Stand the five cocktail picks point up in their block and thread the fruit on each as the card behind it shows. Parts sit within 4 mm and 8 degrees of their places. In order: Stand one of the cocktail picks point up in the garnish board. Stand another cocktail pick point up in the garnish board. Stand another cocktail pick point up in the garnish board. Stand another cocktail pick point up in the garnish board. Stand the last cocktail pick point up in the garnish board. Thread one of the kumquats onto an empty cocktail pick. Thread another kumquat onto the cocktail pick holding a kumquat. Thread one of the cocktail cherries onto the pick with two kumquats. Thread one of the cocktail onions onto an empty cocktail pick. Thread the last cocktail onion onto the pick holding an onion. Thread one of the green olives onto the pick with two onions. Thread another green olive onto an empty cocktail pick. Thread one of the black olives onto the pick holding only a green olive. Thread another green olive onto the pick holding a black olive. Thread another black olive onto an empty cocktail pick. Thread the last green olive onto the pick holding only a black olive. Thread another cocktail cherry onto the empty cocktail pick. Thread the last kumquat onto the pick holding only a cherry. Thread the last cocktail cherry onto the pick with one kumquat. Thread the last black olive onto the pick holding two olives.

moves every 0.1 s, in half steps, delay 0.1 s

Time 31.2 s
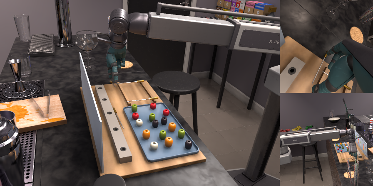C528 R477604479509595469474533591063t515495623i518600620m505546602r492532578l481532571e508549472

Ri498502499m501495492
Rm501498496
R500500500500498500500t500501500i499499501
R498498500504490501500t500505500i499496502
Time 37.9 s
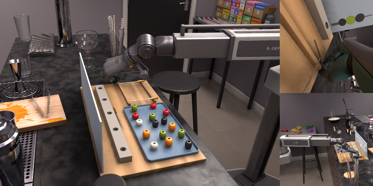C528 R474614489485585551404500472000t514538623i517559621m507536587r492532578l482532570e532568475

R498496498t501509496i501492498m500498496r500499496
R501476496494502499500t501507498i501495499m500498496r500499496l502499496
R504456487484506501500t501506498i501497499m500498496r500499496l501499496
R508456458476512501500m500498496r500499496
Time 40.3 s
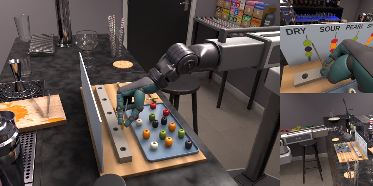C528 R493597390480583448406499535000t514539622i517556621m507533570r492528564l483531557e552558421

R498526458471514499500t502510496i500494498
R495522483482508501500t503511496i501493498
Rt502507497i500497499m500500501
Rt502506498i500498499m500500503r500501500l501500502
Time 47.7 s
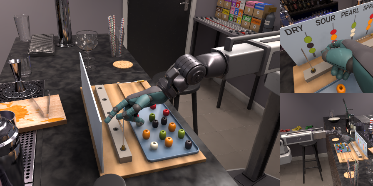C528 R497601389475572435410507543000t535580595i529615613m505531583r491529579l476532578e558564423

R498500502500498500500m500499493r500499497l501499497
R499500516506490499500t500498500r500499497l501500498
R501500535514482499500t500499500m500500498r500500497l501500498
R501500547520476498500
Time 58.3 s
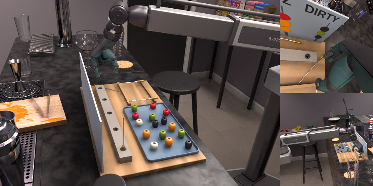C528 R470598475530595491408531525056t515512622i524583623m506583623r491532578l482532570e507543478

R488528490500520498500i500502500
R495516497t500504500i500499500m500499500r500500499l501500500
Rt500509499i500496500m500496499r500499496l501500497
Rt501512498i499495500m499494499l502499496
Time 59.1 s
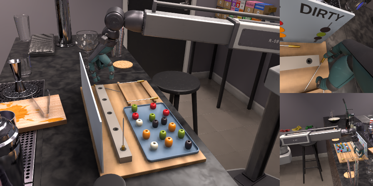C528 R468602473530595487412532535060t515511622i524586623m506585623r491531578l482532570e504547475

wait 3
Rt500504500i500501500m500496500
Ri500499500
hold
Ri500498500
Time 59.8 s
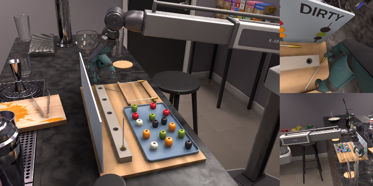C528 R468602473530595487412532535058t515512622i524586623m506583623r491532578l482532571e504547475

Ri500498500
Ri500498500
Rt500501500i500501500m500498500l501500500
Rt501506499i500499500m500496499r500499497l501500498
Rt500499500m500501500r500500499l501501500
Rt500501500i500501500m500501500
Rt500497500i500499499m500502500r500500501
Ri500499500m500501500l500500501
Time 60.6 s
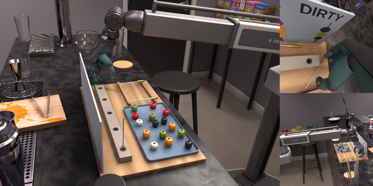C528 R468602473530595487412532535054t515514622i523583623m506582623r491532578l482532570e504547475

hold
R498508498502500498500
R498522498
R500528498
R500522498500502500500
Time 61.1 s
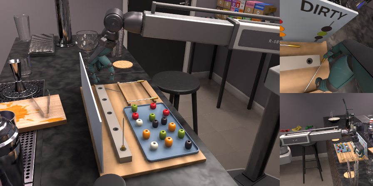C528 R468605473531594488412533535055t515513622i523583623m506583623r491531578l482532570e503550474

R500514498
R500510498
R500506500500508500500
R500502502500520500500
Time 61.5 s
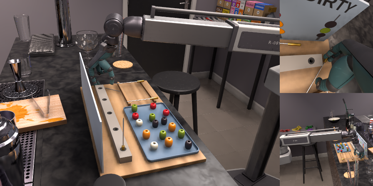C528 R468608473531594488413533536054t515513622i523583623m506582623r491531578l482532570e503552474

R503502504500530500500
R502502502500534500500
R500500500500534500500i500500499
R500500500500534500500
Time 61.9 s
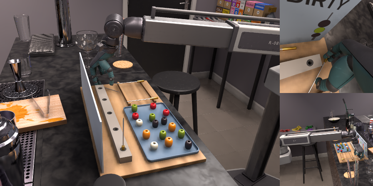C528 R468608474527594482421533552054t515513622i524582623m506582623r491531578l482532570e504552473

R502502502500534500500
R502502502500534500500
R502500502500534498500
R505500503500534498500i499500500
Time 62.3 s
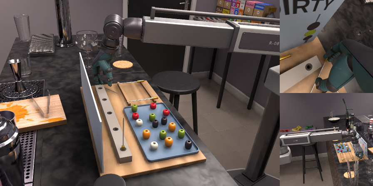C528 R468608474522595476436533570054t515513622i524582622m506582623r491531578l482532570e503552471

R507500505500534500500
R509500504500532500500
R509500504500532498500
R509502502500534498500
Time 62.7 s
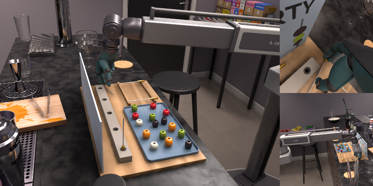C528 R470608475515595471456533584054t515513622i524582622m506583623r491531578l482532570e503552469

R504500501500528500500i499500501
R502498500
R500494500i499501500
R500488500i500501500
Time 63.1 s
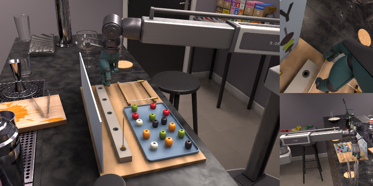C528 R471608475509594469472533590054t515513622i523582623m506583623r491531578l482532570e502552469

R500488500
hold
hold
hold
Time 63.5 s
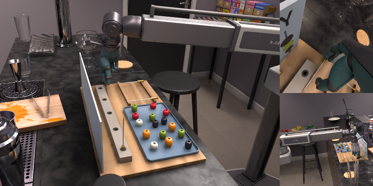C528 R471606475510594469472533590055t515513622i523583623m506583623r491531578l482532570e502550469

R503500473500508498500
R507504452502514498500
R505510460502510500500
R502516487500504500500
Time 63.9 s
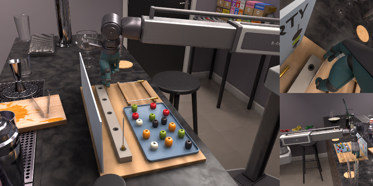C528 R472607469508595469478532592055t515513622i523583623m506583623r491531578l482532570e502550464

R498512509
R495504517
R494502520
R495500517
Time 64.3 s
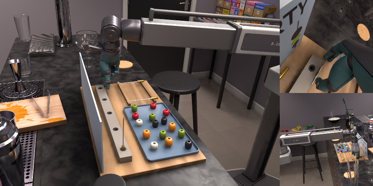C528 R471608471508595468478533592054t515513622i523581623m506582622r491531578l482532570e502552464

R500496508
R504494497i501502499
R509494494
R512498498
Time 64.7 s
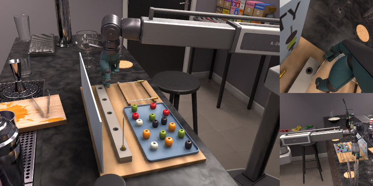C528 R471608472508594468478533592055t515513622i524583623m506583623r491531578l482532570e502552466

R509502502
R501504506i500500501
R496502511
R495502517
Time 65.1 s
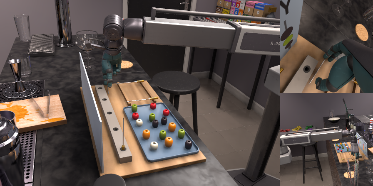C528 R473608473508594468478533592055t515513622i524583623m506583623r491531578l482532570e503552467

R495502517
R496504513
R497504515
R495504517
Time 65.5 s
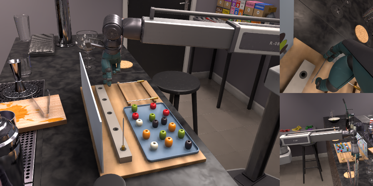C528 R472608476508594468478533592054t515513622i524583623m506581622r491531578l482532570e502552469

R496500509
R498494498
R501480494
R501470496
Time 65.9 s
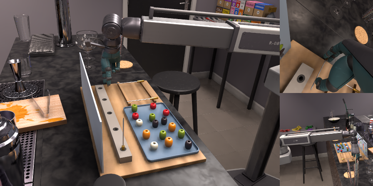C528 R471607478508594468478533592055t515513622i524583623m506583623r491531578l482532570e502551470

R501476496
hold
hold
hold
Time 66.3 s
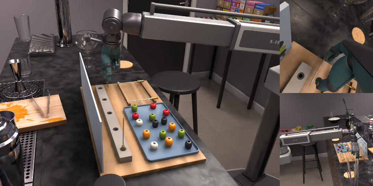C528 R472604477508594468478533592055t515513622i524583623m506583623r491531578l482532570e502548470

R500500500t500499500m500499500
Rt500494501i498506499m499490498
Rt500487502i496514498m499475489
Rt500484501i495518496m499463476
Rt500484499i495515496m500466470
Rt500489499i495508497m501479476
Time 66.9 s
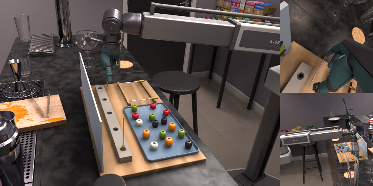C528 R472604477508594468478533592061t515499623i520598621m505551607r491531578l482532570e502548470

Rt500493499m501491487
Rm501496494
hold
R498500500502494500500t500503500i500497501m500499498
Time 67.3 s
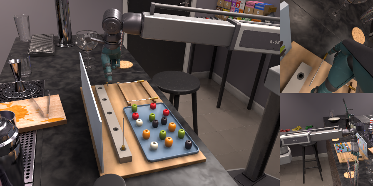C528 R472604477508594468478533592065t515490622i516603618m506536588r491531578l482532570e502548470

R498500500504486499500t500507500i500494502
R496500503508478498500t500510500i500491503
R496500503510472500500t500511500i500492502
R496502503510468500500t500511500i499492502
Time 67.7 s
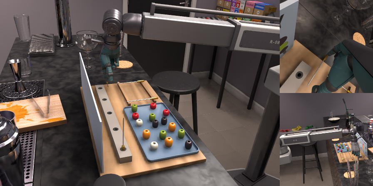C528 R471604478512596473468529590053t515498622i516596621m506536587r491531578l482532570e502549470

R498502502510468500500t500511500i499492502
R497502505510468498500t500510500i500492502
R496500503510468498500t500508500i500491501
R496502503510468500500t500506500i500490501
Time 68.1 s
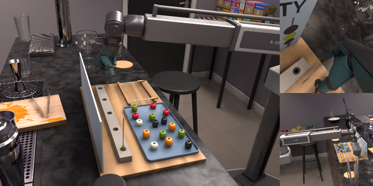C528 R471604479519597484447524581036t515511622i515587623m506536587r491531578l482532570e504550469

R498502502510468500500t500504500i500489500
R499502504510468500500t500504500i500489500
R497502505510468498500t500505500
R496502503510468498500t500507500i500493500
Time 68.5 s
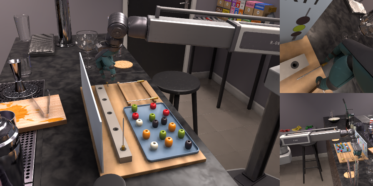C528 R471605481521598496429518568023t515516622i515573623m506536587r491531578l482532570e507551468

R498502502510470500500t500507500i500494500
R498502502510470500500t500507500i500494500
R498502502510468498500t500508499i500494499
R499502504510468498500t500505499
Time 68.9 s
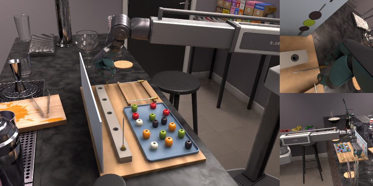C528 R470605482522597508415515551012t515524622i515566623m506536587r491531578l482532570e509552469

R499504504510468500500t500505500
R499504504510468500500t500503500i500501500
R498504502508470498500t500504500
R498502502508470498500
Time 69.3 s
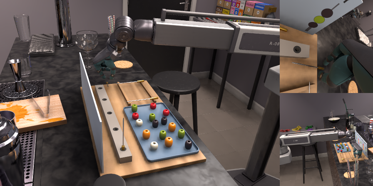C528 R470606483519596522405513527004t515531622i516564622m506536587r491531578l482532570e513554470

R499502504510468500500i500501500
R501504504510468500500
R500506502510468500500t500503499i500502500m500500499r500500499
R498506502510468498500t499500500i499505501m500501500
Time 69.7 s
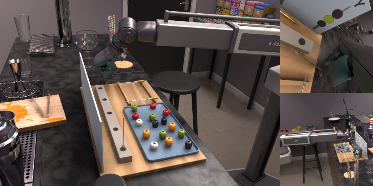C528 R470607485513594532401512505003t515533622i516565622m506536587r491531578l482532570e516555472

R499506504510468498500i500502500
R501510504508470498500
R501514504508474500500i500497500
R500514502506480501500i499500500m500499500
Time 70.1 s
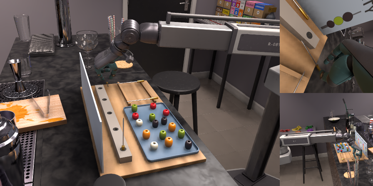C528 R470608486507592540402513486004t515533622i516566622m506537587r491532578l482532570e517557474

hold
Ri500498500
Ri500499500
hold
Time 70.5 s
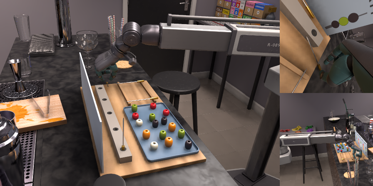C528 R470610486504591542403513480003t515532622i515565623m506536587r491532578l482532570e519559475

hold
R498516500t501505499i501496500m500500499l501500500
R496532501t501500500i500497499m500501500
R498526500t501504499i501495499m500500499
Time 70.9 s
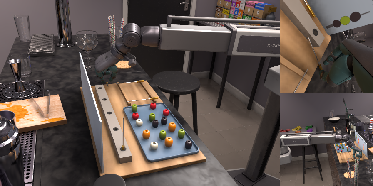C528 R469613486504591542403513480000t515535621i516563622m506536586r491532578l482532570e518561475

R500510500500500498500t500498501i499500500m500500501
Ri500501500
R500502498
Rt500501500
Rt500505500i501497500
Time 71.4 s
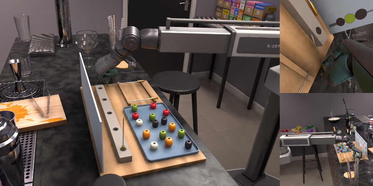C528 R469614486504591542403514480001t515533622i516562622m506536587r492532578l482532570e518562475

Rt500506500
Ri501496499
Rt500505500i501495499
Rt500505499
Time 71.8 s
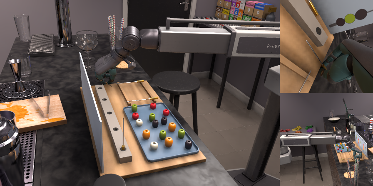C528 R469614486504591542403514480000t515538622i516559622m506536587r492532578l482532570e518562475

Rt500502499i499507501
Rt500505498i499503501m500499498
Rt501509496i500498499m500498496r500499496l501500497
R498502500t501512495i501493499m500498496l501499496
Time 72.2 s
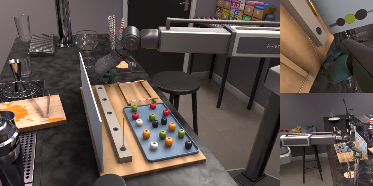C528 R469614486504591542403514480000t515540622i516561622m506536587r492532578l482532570e518562475

R498498500500502500500m500498496r500499496l502499496
R502478498494506501500t500509496m500498496r500499496l502499496
R504458491487508505500t500510497i501492498m501498496r500499496l501500496
R508458470479514506500t499507499i500496499m501498496r500499496l501499496
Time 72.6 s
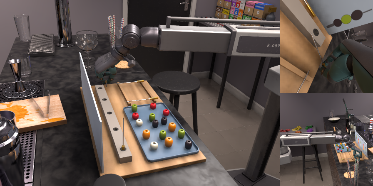C528 R470610485504593537402512483000t516542621i516560622m506535584r492530573l483531564e519558476

R512468445473518507500t499505499i500498499m501498496r500499496l500500497
R515480428471518508500t500506498m500498496r500499496
R516486424471518508500m500498496r500500497l500501500
R516490424469518508500m500499496
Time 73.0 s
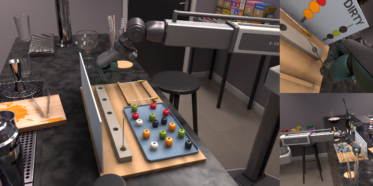C528 R472605473503598520400505493000t516541622i516561622m507535582r492529569l483531560e522554472

R516490426469520508500t500507498i501495500m500499496r500500498
R518492423469520508500t500508497i501494499m500499496r500500497l501500500
R518492425469518508500t500506498i501495499m500499496
R516492426469518508500t500507498i501493499m500499496
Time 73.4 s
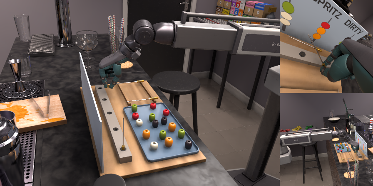C528 R476603454497600494400498509000t516542622i516561622m506535579r492529568l483531560e530554462

R517492428471520508500t500506498i501495499m500499496r500500497
R518494425471518508500t500505498i500496499m500498497r500500498
R518494425469518508500t500506498i500495499
R518494425469518508500t500505498i500496499
